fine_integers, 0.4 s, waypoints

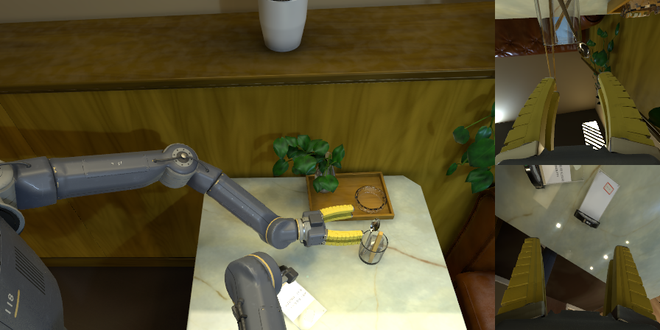R 507 -146 268, 0 0 -100, 21 -98 0, 110. L 889 63 161, 97 -23 -7, 23 97 -4, 71. Camera 434 -452 1179, 18 63 -75, 94 -34 -6
50747,-14631,26756,-31231,-3303,-8,11012,88939,6262,16087,1544,16361,-2090,7093

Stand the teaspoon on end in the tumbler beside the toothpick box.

50747,-14613,26763,-31241,-3305,-7,11014,84393,7381,20360,1586,16315,-2137,7044
